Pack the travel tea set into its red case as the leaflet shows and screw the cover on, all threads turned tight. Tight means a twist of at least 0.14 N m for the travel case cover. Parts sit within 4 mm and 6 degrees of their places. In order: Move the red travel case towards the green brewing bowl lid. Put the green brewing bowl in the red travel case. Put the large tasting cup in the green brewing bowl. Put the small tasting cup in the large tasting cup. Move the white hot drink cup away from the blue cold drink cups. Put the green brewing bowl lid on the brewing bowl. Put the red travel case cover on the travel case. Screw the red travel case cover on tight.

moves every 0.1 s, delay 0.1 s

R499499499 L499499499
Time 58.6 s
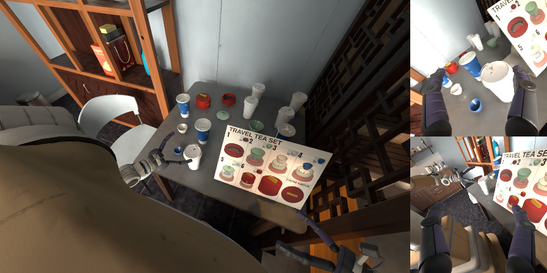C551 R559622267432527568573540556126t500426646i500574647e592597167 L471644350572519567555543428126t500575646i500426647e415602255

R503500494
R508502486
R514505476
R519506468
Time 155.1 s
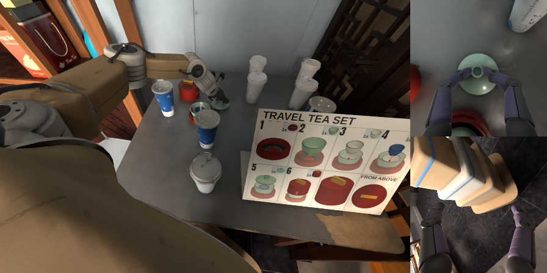C552 R577643217436575515574556537126t500426646i500574647e611572158 L519622408535579551582500443017t500515646i500482646e447548349

L497456484500502500500t500493498i500510497
L490457477500504500500t500492497i500512496
L482463474500504500500t500490496i500514495
L472475475500504500500t500489496i500516494
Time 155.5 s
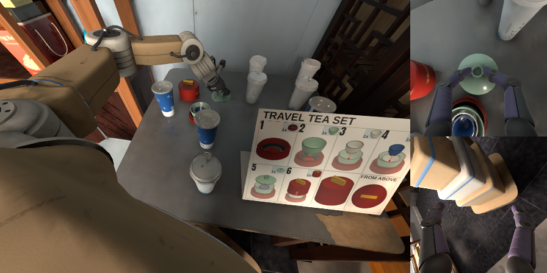C552 R577643217436575515574556537126t500426646i500574647e611572158 L516605401537578550580500440018t500515646i500481647e437540349

L466489478500503501500t500488495i500518493
L467497483499502501500t500487494i500520492
L473500487499502500500
L484501492
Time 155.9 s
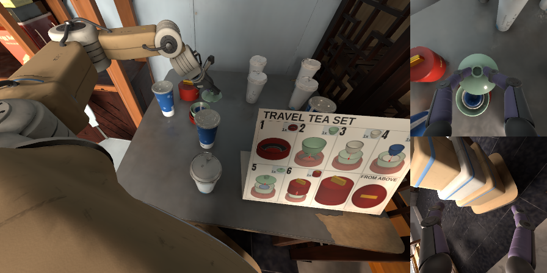C552 R577643217436575515574556537126t500426646i500574647e611572158 L504601393539578549578501437017t500515646i500481646e423539346

Lt500489496i500517494
Lt500493497i500511496
Lt500495498i500509497
L498498498
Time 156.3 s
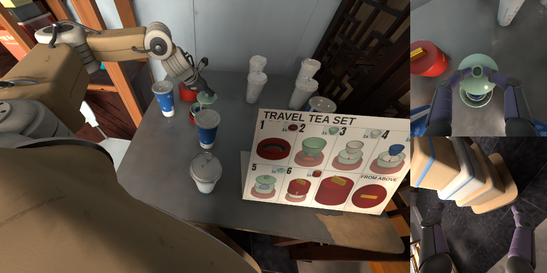C552 R577643217436575515574556537126t500426646i500574647e611572158 L501602392539579548577500436017t500515646i500481646e421540346

L492500493t500494498
L486503487
L483506484
L484508485
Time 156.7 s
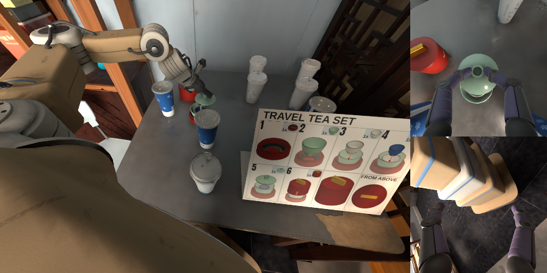C552 R577643217436575515574556537126t500426646i500574647e611572158 L498603388539578548577500436018t500516646i500481647e416540344

L488511489
L494513494
L497512497
L498510499
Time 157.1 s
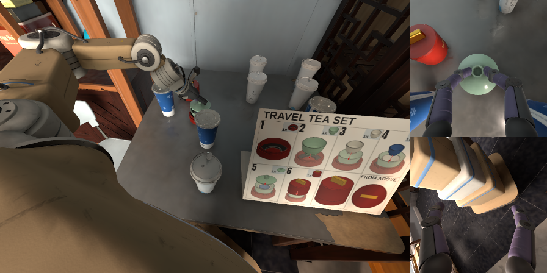C552 R577643217436575515574556537126t500426646i500574647e612572158 L494608385539579548577500436018t500516646i500481647e413542342

L499508499
L499507499
hold
hold
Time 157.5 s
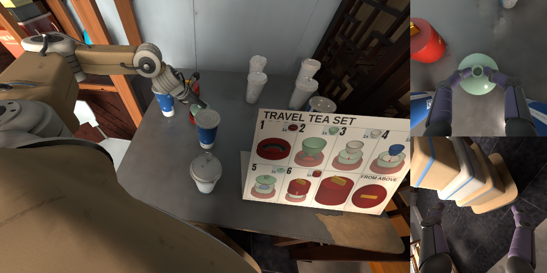C552 R577643217436575515574556537126t500426646i500574647e611572158 L493612385539578548577500436018t500516646i500481646e413544342

Lt500492497i500511496
Lt500493498i500509497
Lt500495498i500508497
Lt500498499i500503499
Lt500501500i500499500
Lt500504500i500497500
Lt500505500i500495500
Lt500511500i500491500
Lt500511499i500490500
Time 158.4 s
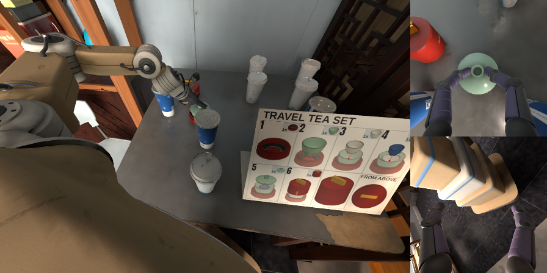C552 R577643217436575515574556537126t500426646i500574647e611572158 L493612385539579548577500436026t500520646i500478646e413544342

L500499499t500506500i500491500
L500497499t500501500i500499500
L500488499t500498500i500503500
L500478500i500505500
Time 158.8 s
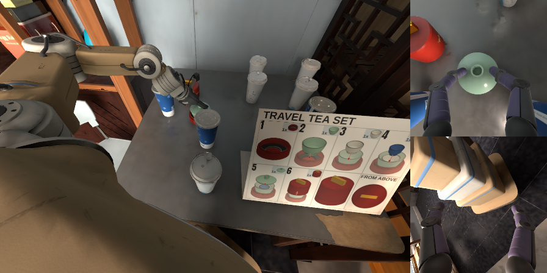C552 R577643217436575515574556537126t500426646i500574647e611572158 L493612384539579548577500436041t500528646i500470646e413543342

L500473500
L499473499
L499482499
L500493500
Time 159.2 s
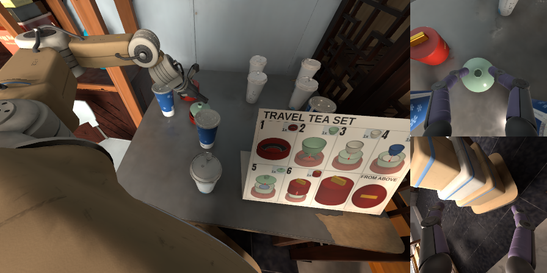C552 R577643217436575515574556537126t500426646i500574647e611572158 L493601384540578548577500436036t500527646i500474646e412540342

L500498500
hold
L499500499
L499508499t500496499i500506499
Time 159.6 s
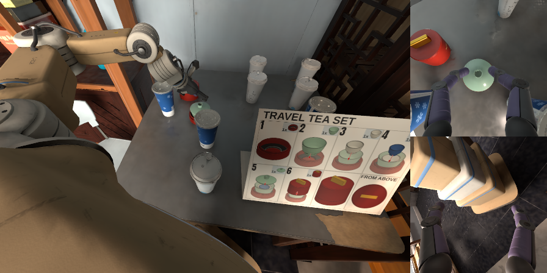C552 R577643217436575515574556537126t500426646i500574647e611572158 L493601385539579548577500436036t500527646i500474646e413540342

L499516499t500500501i500501500
L499518500499500501500t500495499i500507498
L498516499t500501501i500498501
L499513499t500501500
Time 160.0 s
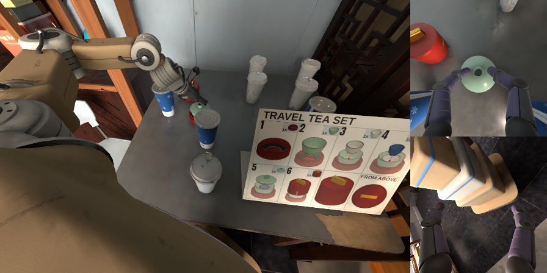C552 R577643217436575515574556537126t500426646i500574647e611572158 L493608385538579547577500436028t500523645i500479645e413542342

L498511499
L499506499
hold
hold
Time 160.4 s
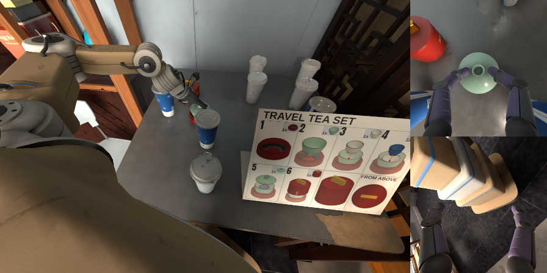C552 R577643217436575515574556537126t500426646i500574647e611572158 L493612385539579547577500436034t500526646i500475647e413544342

hold
Lt500495500i500506500
hold
Lt500495500
Lt500495500i500506500
Lt500495500i500506500
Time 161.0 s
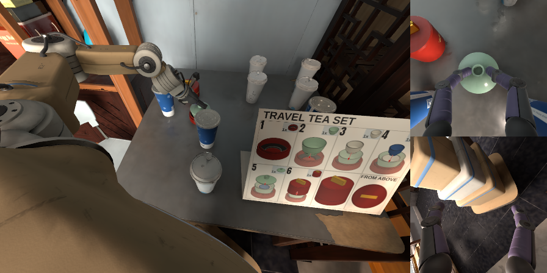C552 R577643217436575515574556537126t500426646i500574647e611572158 L493612385539579547577500436023t500520646i500480647e413544342

Lt500495500i500506499
Lt500498499i500505498
Lt500493497i500512495
Lt500491496i500515494
Lt500494498i500509497
L499498499t500495498i500509497
L500497500
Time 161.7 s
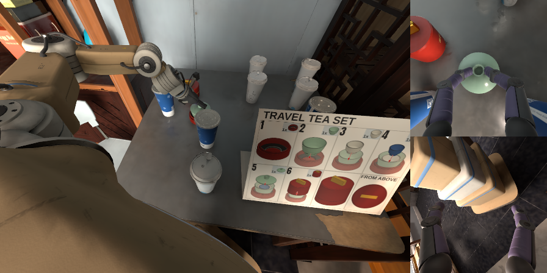C552 R577643217436575515574556537126t500426646i500574647e611572158 L493612385539579547577500436018t500517646i500483647e413544342

L500497501
L500497501e503497501
L500499501e503498501
L500500500e503499501
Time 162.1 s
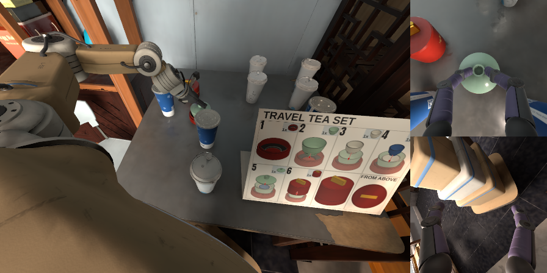C552 R577643217436575515574556537126t500426646i500574647e611572158 L493612385539579547577500436018t500518646i500483647e413543342

L500501499
hold
hold
hold
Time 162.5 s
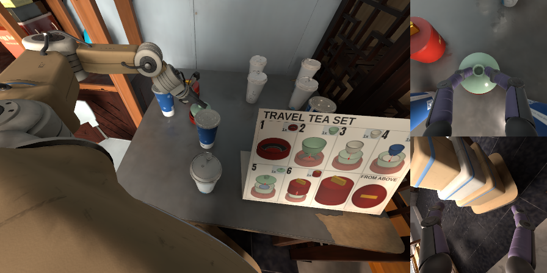C552 R577643217436575515574556537126t500426646i500574647e612572158 L493612385538579547577501436018t500518646i500483647e414543343

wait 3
L500500499
hold
Lt500494498i500510497
Lt500492497i500512496
Lt500494498i500510497
Lt500498499i500503499
Lt500501500i500499500
Lt500503500i500497500
Lt500505500i500495500
Lt500511500i500488500
Lt500508500i500487500
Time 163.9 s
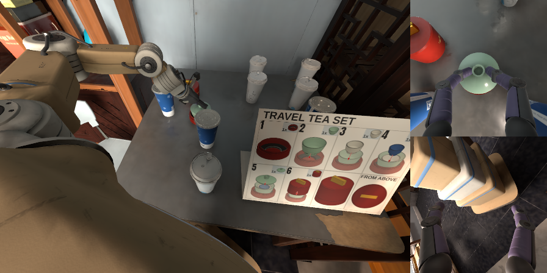C552 R577643217436575515574556537126t500426646i500574647e611572158 L493612385539579547577501436028t500524646i500479646e414543343

L499499500i500488500
hold
Li500501500
hold
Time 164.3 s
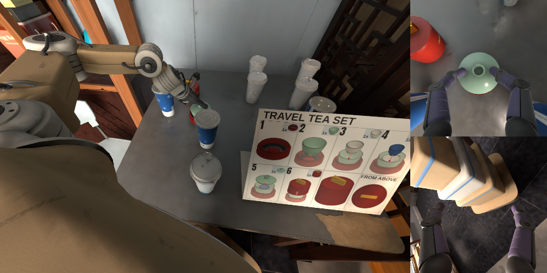C552 R577643217436575515574556537126t500426646i500574647e611572158 L493612385539579547577500436044t500529646i500468646e414543343

Li500504500
hold
hold
L499497499
L499488499
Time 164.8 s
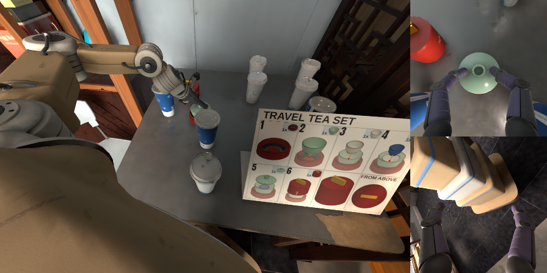C552 R577643217436575515574556537126t500426646i500574647e611572158 L493612385539579547577500436040t500529646i500472646e413543343

L499478499
L500473499
L500474499
L499482500
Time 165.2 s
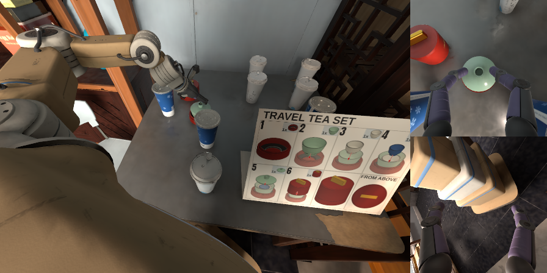C552 R577643217436575515574556537126t500426646i500574647e611572158 L493602385539579547577500436040t500529646i500472646e413540343

L499493499
hold
hold
L498496507500496500500t500507500i500494500
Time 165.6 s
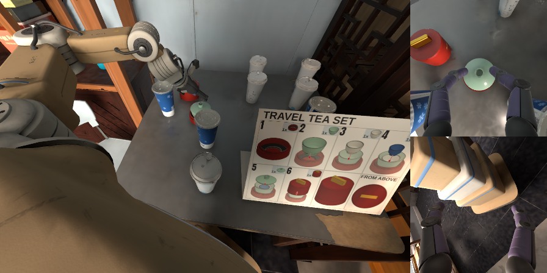C552 R577643217436575515574556537126t500426646i500574647e611572158 L493601385539579547577500436040t500529646i500472646e413539343

L495494515499492500500t500519500i500482500
L492492522498488501500t500529500i500470500
L491491527499485501500t500535500i500463500
L490490530499483501500t500526500i500471500
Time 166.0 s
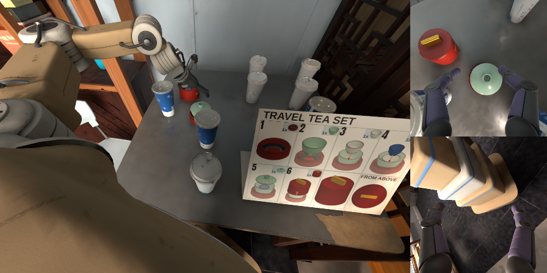C552 R577643217436575515574556537126t500426646i500574647e611572158 L490598394530581551586500449097t500558647i500444648e418538344

L489491531499483501500t500514500
L489493531500482501500t500505499
L489495532501482501500t500502500
L489498532502482501500
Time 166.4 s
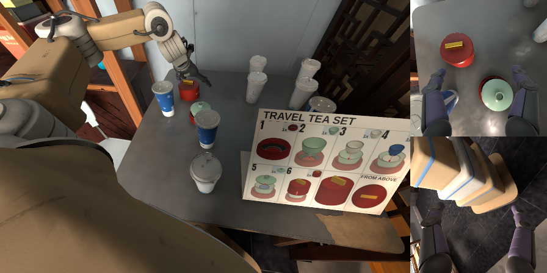C552 R577643217436575515574556537126t500426646i500574647e611572158 L486596408516582556596500472126t500572646i500428647e426536347

L489500533503482501500
L489503532504482500500t500499500
L490505531504483500500
L490506529505484500500
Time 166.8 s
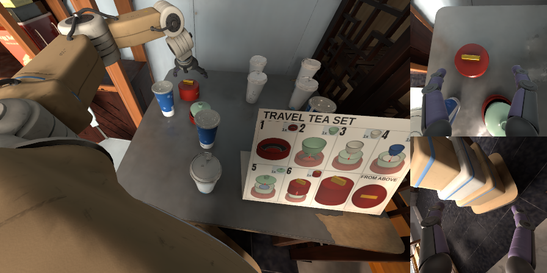C552 R577643217436575515574556537126t500426646i500574647e611572158 L481597422501580560600501498126t500572646i500428647e437536349

L491508526505486499500
L493513518504490499500
L496517510503494500500
L498512504
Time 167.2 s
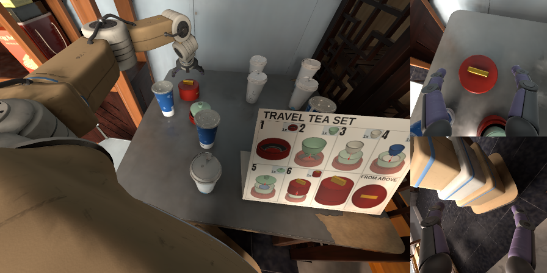C552 R577643217436575515574556537126t500426646i500574647e611572158 L478603431492577563599500514126t500572646i500428647e445540349

hold
hold
hold
hold
L499508498t500499500
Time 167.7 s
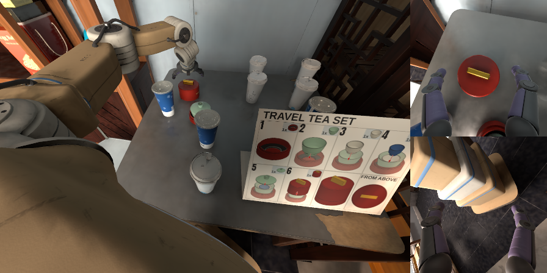C552 R577643217436575515574556537126t500426646i500574647e611572158 L478604431491576564599500514126t500572646i500428647e445540349

L499517498t500495501i500506502
L499521499t500499500i500501500
L499520499t500496501i500507502
L499517498t500502500i500498499
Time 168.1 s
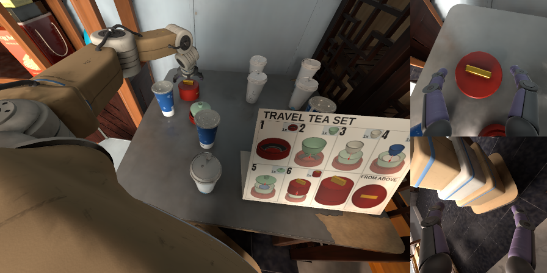C552 R577643217436575515574556537126t500426646i500574647e611572158 L478612431491576564599500514123t500569647i500430648e446545349

L499513498i500498499
L499512498t500503499
L499509499
L499505499
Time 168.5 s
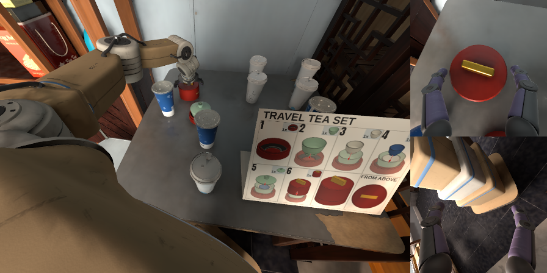C552 R577643217436575515574556537126t500426646i500574647e611572158 L478618431491576564599500514125t500571646i500429647e446548349

hold
hold
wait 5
Lt500494500i500504500
hold
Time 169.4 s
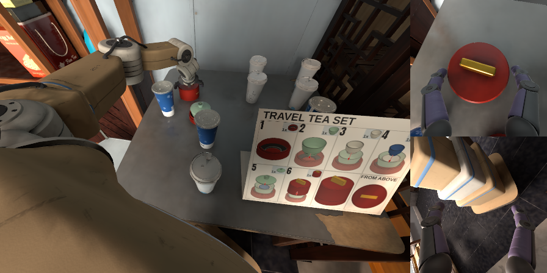C552 R577643217436575515574556537126t500426646i500574647e611572158 L477619431491576564599500514124t500570646i500430647e446548349

Li500504500
Lt500497500i500504500
L499498498
Lt500498500i500504500
Lt500498500i500503500
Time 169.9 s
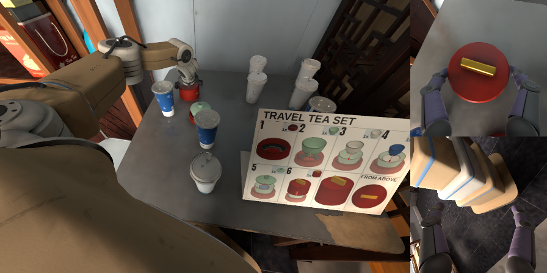C552 R577643217436575515574556537126t500426646i500574647e611572158 L477619431491576564599500514110t500563646i500437647e446548349

Lt500497500i500503500
Lt500496501i500508501
Lt500482502i500529502
Lt500468501i500549497
Lt500463499i500555494
L500492499t500462498i500555492
L500480499t500462498
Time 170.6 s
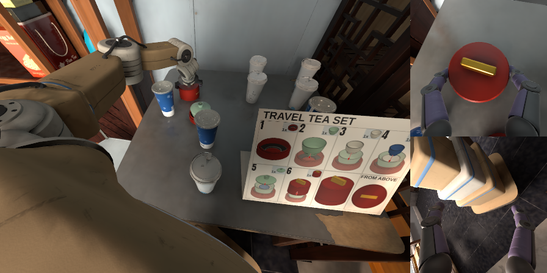C552 R577643217436575515574556537126t500426646i500574647e611572158 L478618431491576564599500514105t500561647i500440647e446547349

L504469500499504500500
L511463500497509500500i500556492
L519464499496514501500
L523466499497517501500
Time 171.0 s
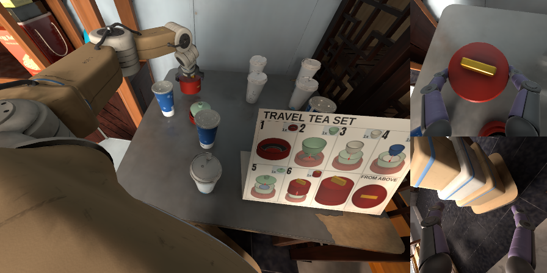C552 R577643217436575515574556537126t500426646i500574647e611572158 L482605431498578562600500502104t500561647i500440647e446540349

L523471498497518500500
L521474495498518499500
L520479489499518499500
L517484484500518499500
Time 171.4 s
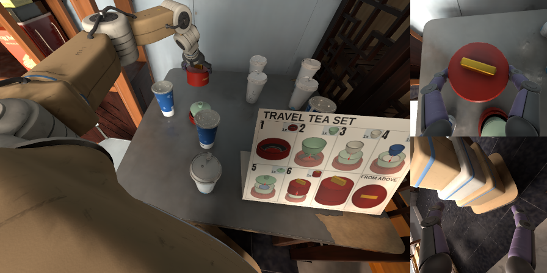C552 R577643217436575515574556537126t500426646i500574647e611572158 L492595429514580558597500476104t500561647i500440647e444534349

L516489477500518499500
L514493472501519499500
L513497469501518499500
L511500469502517498500
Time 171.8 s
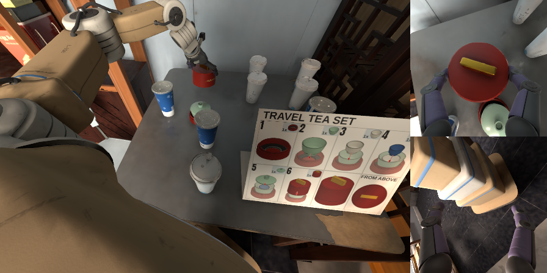C552 R577643217436575515574556537126t500426646i500574647e611572158 L499592418530579553587500451104t500561647i500440647e435534348

L509500472502514498500
L507500477502511498500
L505500484501507499500
L502499492500504499500
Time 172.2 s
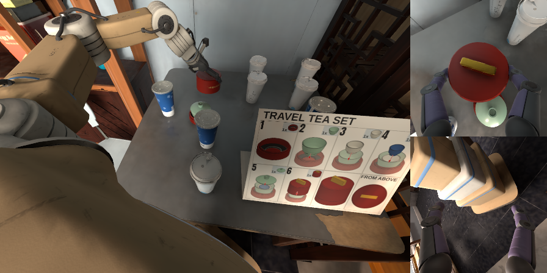C552 R577643217436575515574556537126t500426646i500574647e611572158 L503593409540577550578500437104t500561647i500440647e427536347

hold
hold
L494499488
L489499477
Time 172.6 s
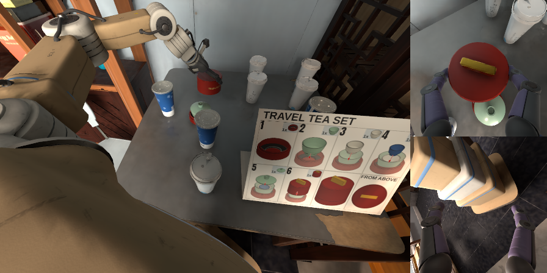C552 R577643217436575515574556537126t500426646i500574647e611572158 L502593406541577549577500436104t500561647i500440647e425536347

L485499469e479496494
L485499466e479496493
L484500465e479500492
L485504466
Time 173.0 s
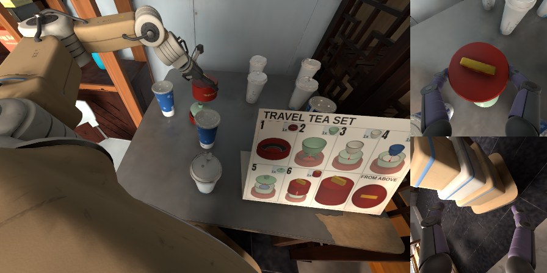C552 R577643217436575515574556537126t500426646i500574647e611572158 L496593393541577549577500436104t500561647i500440647e416535343

L488514474
L492523483
L496526492
L498523497
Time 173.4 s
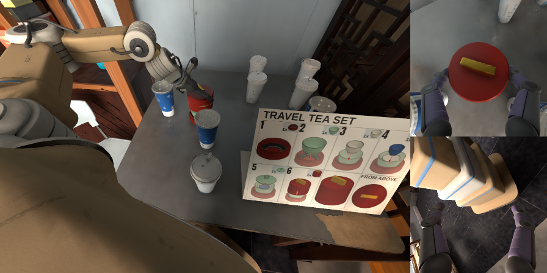C552 R577642217436575515574556537126t500426646i500574647e612572158 L493602386541577549577500436104t500561647i500440647e411539341

L499519499
L499514499
L499510499500500500500
L499508498
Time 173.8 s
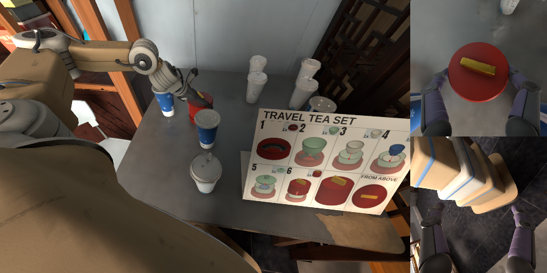C552 R577642217436575515574556537126t500426646i500574647e612572158 L493609386541577549577500436104t500561647i500440647e411541341

L500504499
hold
hold
hold
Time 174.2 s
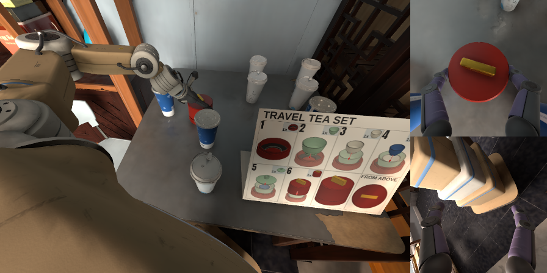C552 R577642217436575515574556537126t500426646i500574647e612572158 L493611386541577549577500436105t500561647i500440647e411542341

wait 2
L499500499
L499502499500501500500
L499502499500507500500
L498502500500514500500
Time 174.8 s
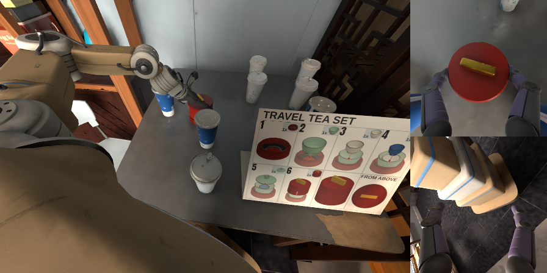C552 R577643217436575515574556537126t500426646i500574647e611572158 L493611386543577548575499434104t500560647i500439647e410542341

L498502500500518500500
L498502500500517500500
L498501500500511500500
hold
